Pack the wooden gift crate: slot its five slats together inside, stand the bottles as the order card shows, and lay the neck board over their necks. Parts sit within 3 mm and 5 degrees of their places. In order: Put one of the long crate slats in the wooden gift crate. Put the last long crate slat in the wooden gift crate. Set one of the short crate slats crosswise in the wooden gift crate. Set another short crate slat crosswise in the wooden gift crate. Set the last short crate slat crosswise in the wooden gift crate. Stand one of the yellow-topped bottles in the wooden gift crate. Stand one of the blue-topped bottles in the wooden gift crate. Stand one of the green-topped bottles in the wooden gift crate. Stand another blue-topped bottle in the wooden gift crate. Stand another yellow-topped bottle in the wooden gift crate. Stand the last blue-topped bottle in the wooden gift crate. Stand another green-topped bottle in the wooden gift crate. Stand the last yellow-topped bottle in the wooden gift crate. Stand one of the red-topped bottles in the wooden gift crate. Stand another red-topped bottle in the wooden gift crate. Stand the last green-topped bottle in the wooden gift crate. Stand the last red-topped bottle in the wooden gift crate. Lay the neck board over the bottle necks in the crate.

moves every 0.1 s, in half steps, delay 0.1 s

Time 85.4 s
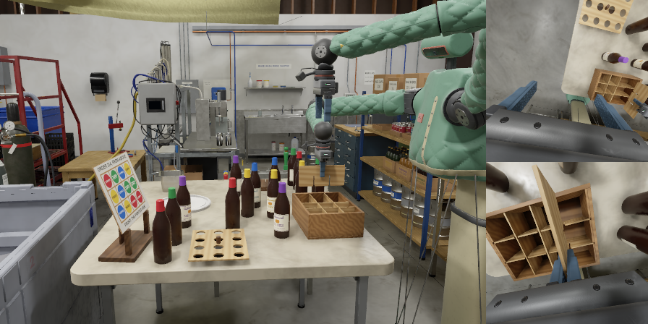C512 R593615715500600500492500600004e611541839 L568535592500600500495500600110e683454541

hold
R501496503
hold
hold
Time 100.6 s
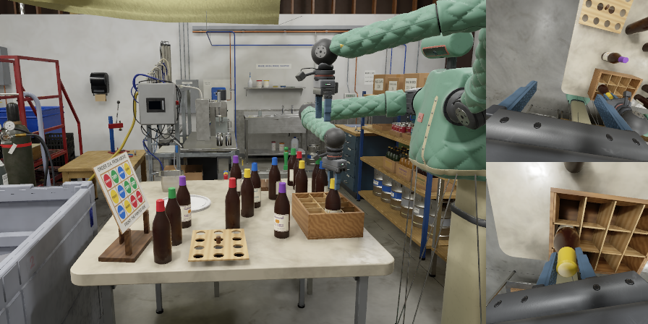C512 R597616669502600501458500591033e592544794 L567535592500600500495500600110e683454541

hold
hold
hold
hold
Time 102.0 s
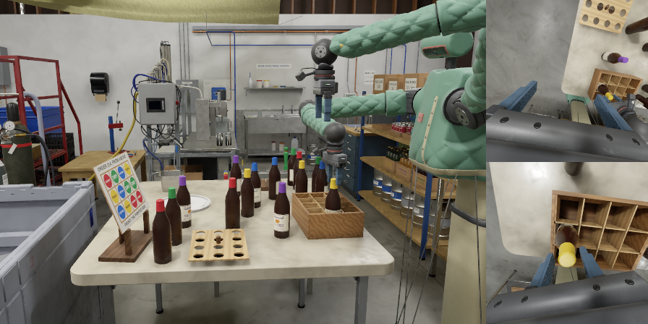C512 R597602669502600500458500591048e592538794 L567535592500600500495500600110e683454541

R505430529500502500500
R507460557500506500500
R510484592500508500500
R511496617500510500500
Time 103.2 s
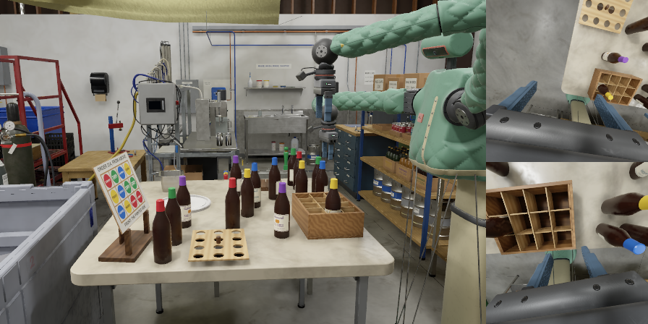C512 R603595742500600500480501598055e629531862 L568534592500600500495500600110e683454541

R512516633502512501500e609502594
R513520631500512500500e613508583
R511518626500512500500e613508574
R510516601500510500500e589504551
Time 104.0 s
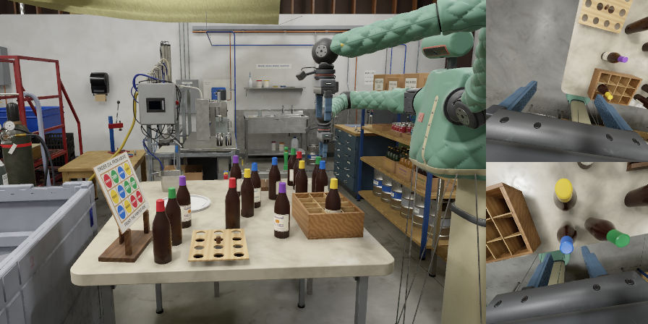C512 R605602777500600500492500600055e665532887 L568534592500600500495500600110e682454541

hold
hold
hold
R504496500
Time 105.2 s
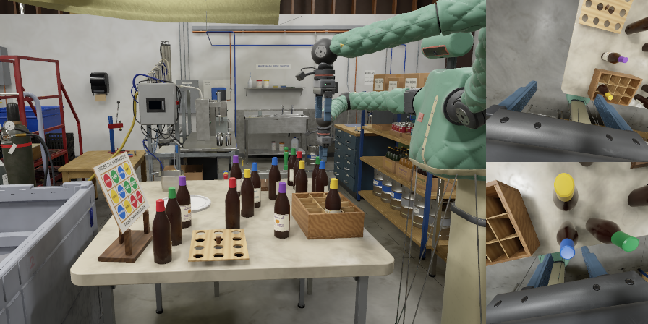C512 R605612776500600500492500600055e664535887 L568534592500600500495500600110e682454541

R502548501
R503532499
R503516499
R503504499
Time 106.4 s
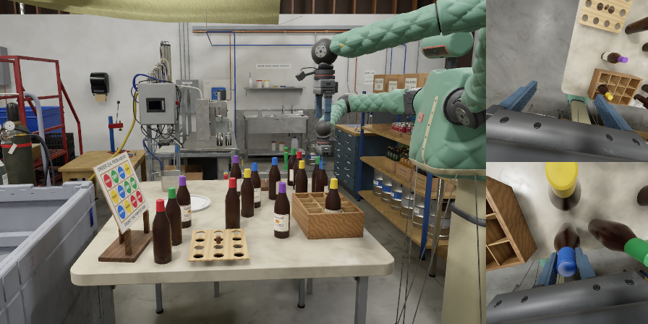C512 R605618776500600500492500600033e664538886 L568534592500600500495500600110e682454541

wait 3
R504480497
R503454495e486482493
R502416483500498500500e481472493
R505382467500496500500e470464488
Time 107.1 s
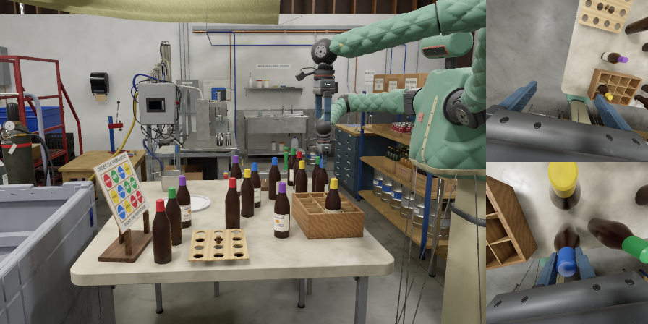C512 R605613776501600500491500600033e662535886 L567534592500600500495500600110e682454541

R510376445499494502500e452462476
R510382427499494502500
R510396411500492500500
R510410400500490500500
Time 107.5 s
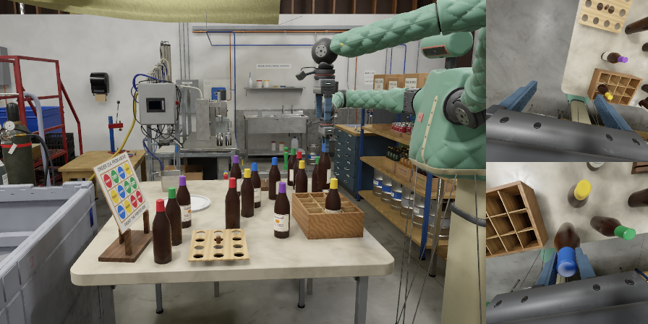C512 R607586760500600500486500599033e650527879 L568534592500600500495500600110e682454541

R510430386499490502500e391466419
R512452377499488502500e383472402
R516476374500488500500e386488397
R518488370500488500500e388492384
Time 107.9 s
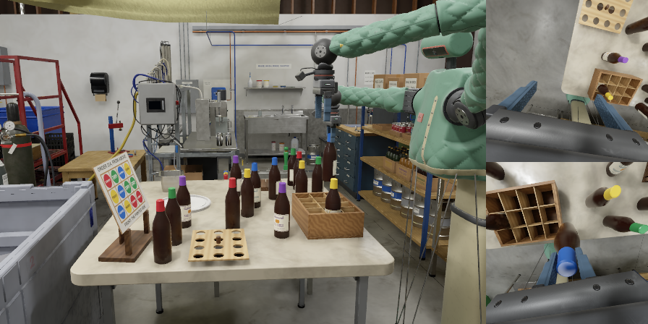C512 R609576738500600500479500598033e626521859 L567535592500600500495500600110e682454541

R517492372500488500500e397494375
R516494374500488500500e408494376
R515494371497488501500e416498367
R516494374499488502500e426498370
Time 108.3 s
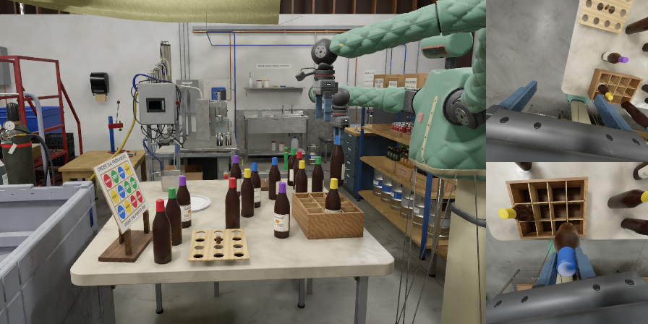C512 R612576705501600500469501595033e606519831 L567535591500600500495500600110e683454541

R514492377500488500500e436498368
R513492379500488500500e445502368
R512494399499490502500e460508391
R510494420499492502500e473504411
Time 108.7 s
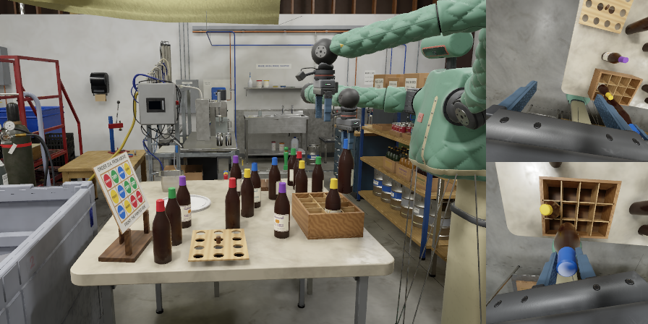C512 R615576679500600500461500592033e594519803 L567535591500600500495500600110e683454541

R509492446498494499500e483504440
R506494470498496499500e491504460
R503494490
hold
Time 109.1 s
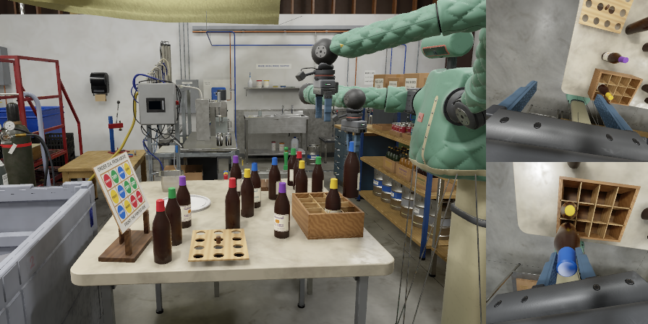C512 R616576670501600499458501591033e592518794 L568535592500600500495500600110e683454541

hold
hold
hold
hold
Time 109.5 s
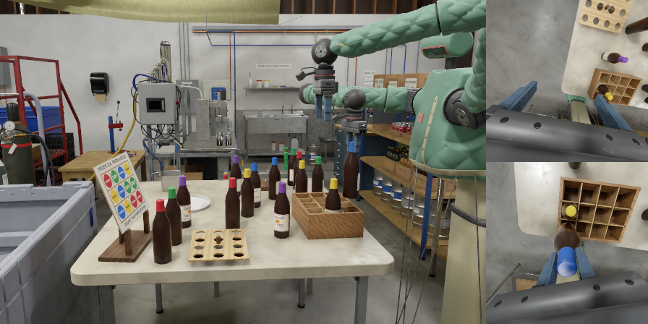C512 R616576670501600499458501591033e591518794 L568534592500600500495500600110e683454541

R503492504
R502492505
hold
hold
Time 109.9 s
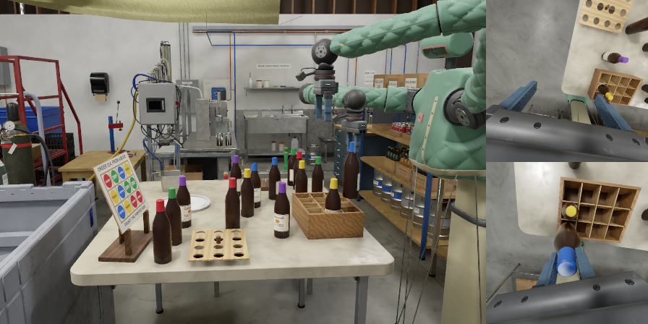C512 R616576670501600499458501591033e592518794 L568535591500600500495500600110e683454541

hold
hold
R503516504
R503540504501500498500
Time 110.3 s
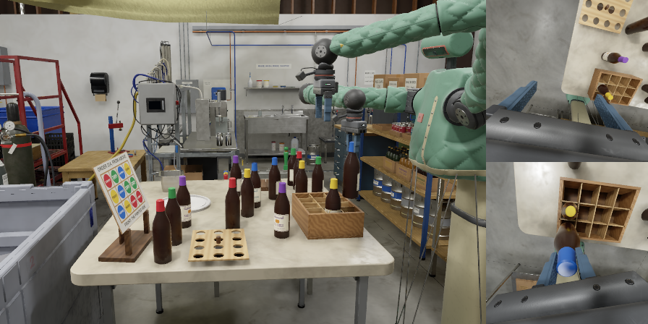C512 R615577670500600499458501591033e592519794 L568534592500600500495500600110e683454541

R504550504
R503550504
R503542504
R504534504
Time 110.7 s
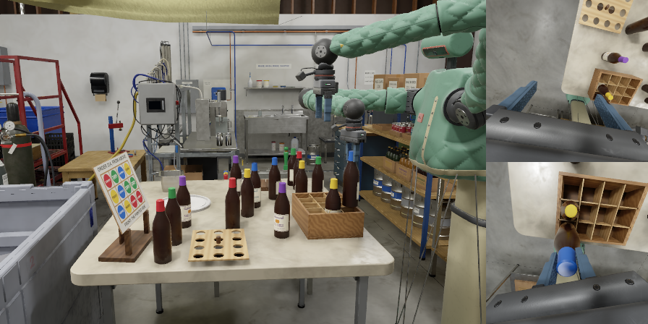C512 R615591671501600500458501591033e591527794 L567535592500600500495500600110e683454541

R505542503
R505556503
R504568502e500544491
R501574503e501544494
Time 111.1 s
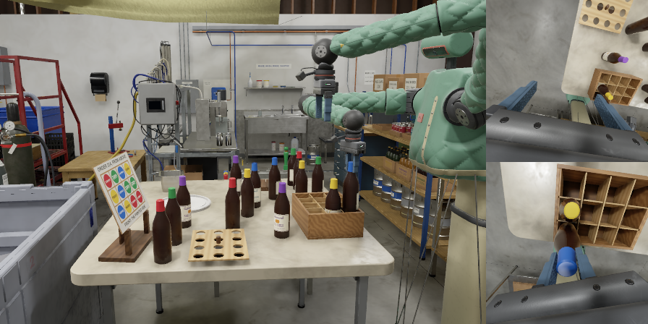C512 R616604670501600499458501591033e591535794 L568534592500600500495500600110e683454541

R503562504
R503540504
R503524504
R503512504
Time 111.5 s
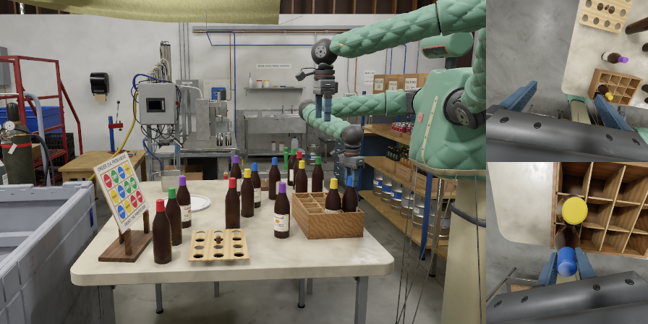C512 R616616671501600500458501591033e592542793 L567535592500600500495500600110e683454541

R504504502
hold
R501504503
hold
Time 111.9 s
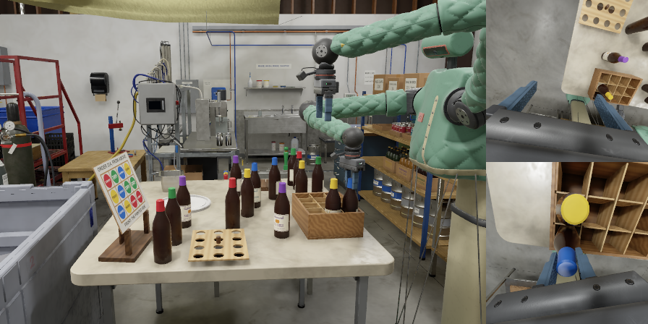C512 R616616671501600500458501591033e592542793 L568534592500600500495500600110e682454541

R501494503
hold
hold
hold
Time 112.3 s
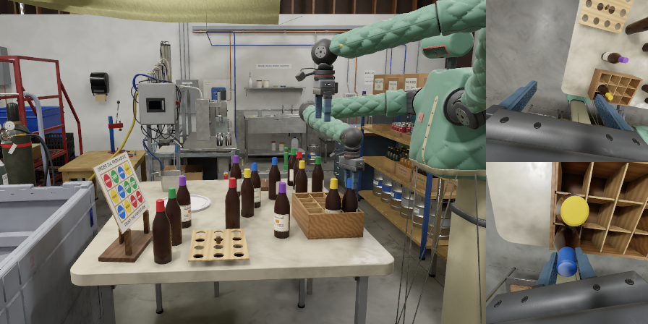C512 R615616671502600500458501591033e592542793 L567535592500600500495500600110e682454541

R505492503
R503492504500500500500
hold
hold
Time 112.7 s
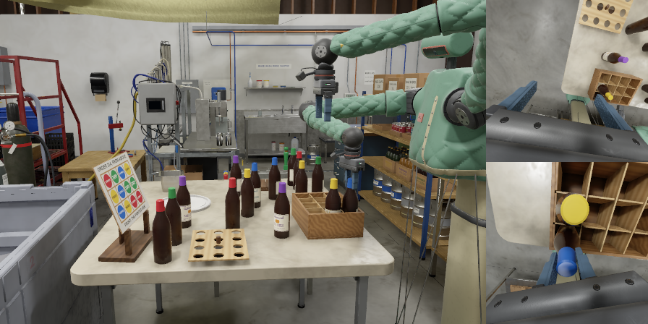C512 R616616671502600500458501591033e592542793 L568534592500600500495500600110e683454541

hold
R504496502500500500515
hold
hold
hold
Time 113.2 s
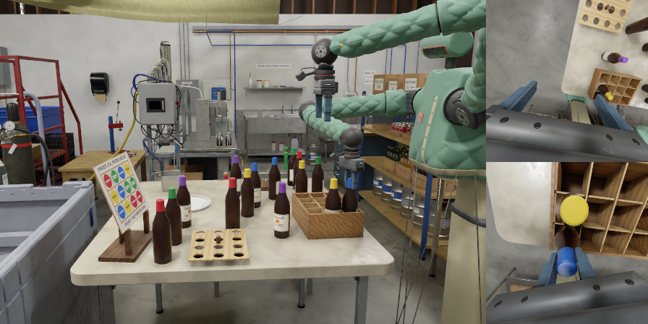C512 R616616671502600500458501591048e592542793 L568534592500600500495500600110e683454541

R501496503
R501486503499500502500
R502466501
R504432502
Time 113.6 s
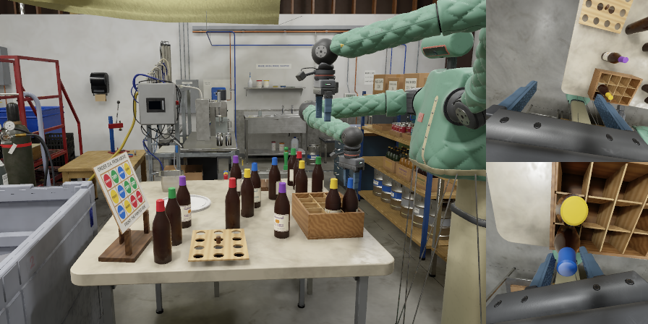C512 R616614671501600500458501591048e591540793 L568535592500600500495500600110e683454541

R504406506500500500507
R502414519500502500500
R500444540500504500500
R497472574500508500500
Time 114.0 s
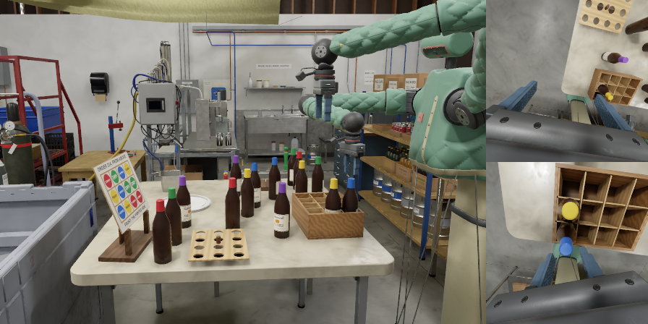C512 R616597673501600500459501591055e592531799 L568535591500600500495500600110e683454541

R494490606500512500500
R492498628500514500500e546496623
R494498633500514500500
R494496633502514501500
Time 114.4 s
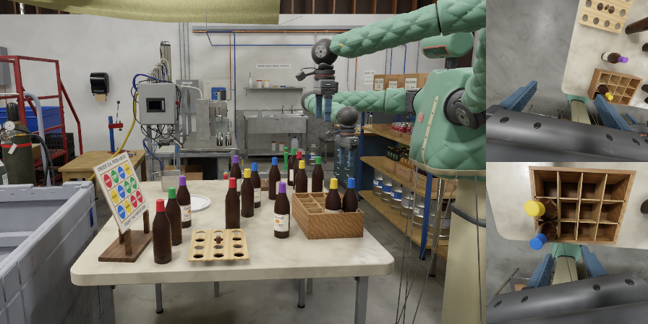C512 R613595700501600499468501595055e603529826 L567534592500600500495500600110e683454541

R494498629503514499500
R494498629503514499500e582498623
R494498629500514500500e592496620
R491498630500516500500e601500612
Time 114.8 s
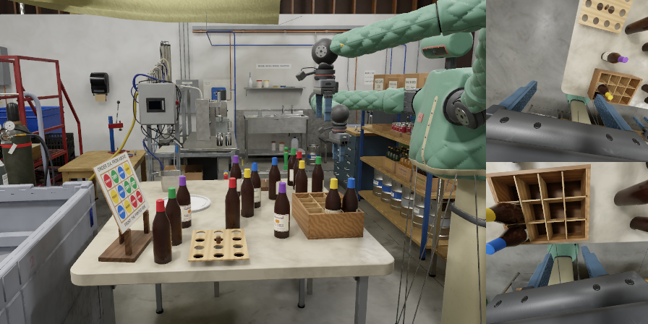C512 R611595729501600499478501598055e621528854 L568534592500600500495500600110e683454541

R492498632502516501500e608502607
R492498632502514501500e611504600
R492498632500514500500e615504588
R493500631500514500500e617502578
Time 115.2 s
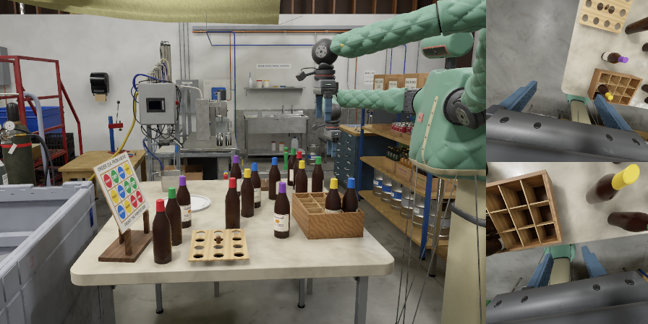C512 R609595757501600499490501599055e648528877 L568534592500600500495500600110e683454541

R492504632502514501500e618504568
R492512632502514501500e615506557
R492518628502514501500e607506546
R492520623502514501500
